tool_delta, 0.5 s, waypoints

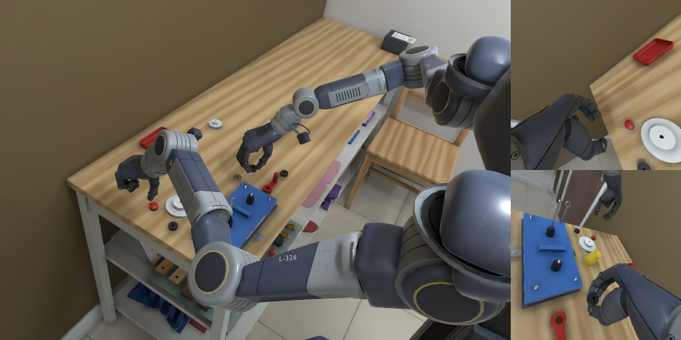R 105 747 847, 0 100 0, -97 0 -22, 16, tips 12 30 124, 24 61 125, 6 61 124, -10 42 56, -22 42 51. L -172 715 678, 0 100 0, 86 0 -52, 39, tips 15 -20 124, 24 -73 125, 6 -74 125, -10 -40 66, -22 -39 59. Base. Camera 820, 10 66 74, 99 -15 0

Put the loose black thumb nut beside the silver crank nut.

R454470553500500518485t504514496i498491497m500494497r500501500l500500500 L501500500500500500499t500500500i500500500m500500500r500500499l501500499 B500500500
